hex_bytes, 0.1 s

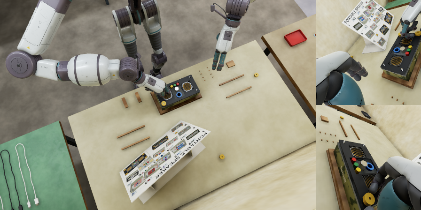R -17 1113 435, 5 100 -2, 93 -5 -36, 16, tips 21 33 133, 26 83 135, 9 55 93. L 287 993 587, 1 100 0, 19 0 98, 119, tips 21 14 152, 29 -129 154, 6 -130 155. Base. Camera 1185, -1 95 31, 100 1 0

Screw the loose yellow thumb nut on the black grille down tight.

8098027F38487FD7F8DE9817802804800800800800800800800800800800800800000800800800800800800800800800800800800
